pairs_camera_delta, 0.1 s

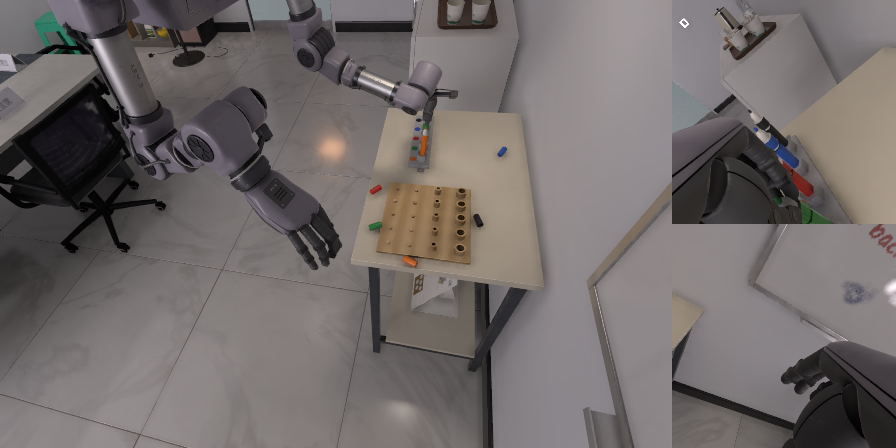R -54 21 630, 10 63 77, 87 33 -38, 96, tips 15 -12 123, 26 105 124, 5 106 125, -16 106 122, -40 102 103. L 297 -341 1166, 9 63 77, -26 76 -60, 5, tips 15 -37 124, 21 -56 125, 5 -58 125, -11 -40 63, -27 -37 56. Base. Camera 849, -10 -63 -77

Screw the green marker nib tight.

R: position x=+0 y=+0 z=+0 | L: position x=-2 y=+0 z=+1 rotation rx=+2.9 ry=+19.6 rz=+23.2 grip=-5 thumb thumb_x=+1 thumb_y=-13 thumb_z=-4 index index_x=-1 index_y=+8 index_z=-3 middle middle_x=+0 middle_y=+5 middle_z=-2 ring ring_x=+0 ring_y=+0 ring_z=-2 little little_x=+0 little_y=+0 little_z=-2 | base forward=+0 left=+0 turn_left=+0.0
